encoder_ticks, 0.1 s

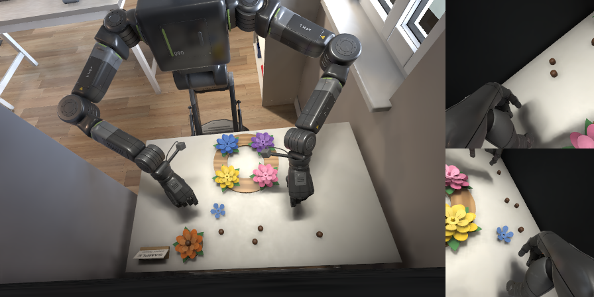R joints 72 32 -90 89 -122 46 -155, 532 -55 79, -1 0 -100, 76 65 -1, 32, tips 15 15 124, 15 79 126, 6 43 75, -10 40 66, -21 39 60. L joints 71 56 -88 91 50 -48 50, 555 310 84, -1 0 -100, -100 1 1, 33, tips 15 -14 124, 15 -79 126, 7 -44 74, -10 -40 66, -21 -39 59. Torso joints 311. Base. Camera 786 154 868, -49 -8 -87, 4 99 -12
2867,2408,1029,3058,664,2566,289,32,15,15,124,15,79,126,6,43,75,-10,40,66,-21,39,60,2860,2685,1043,3084,2619,1505,2612,33,15,-14,124,15,-79,126,7,-44,74,-10,-40,66,-21,-39,59,311,0,0,2048

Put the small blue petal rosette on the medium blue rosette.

2861,2332,1025,2973,662,2552,275,32,15,15,124,15,79,126,6,43,74,-10,40,66,-21,39,60,2877,2626,1041,2935,2652,1516,2601,33,15,-14,124,15,-79,126,7,-44,74,-10,-40,65,-21,-39,59,312,0,0,2048
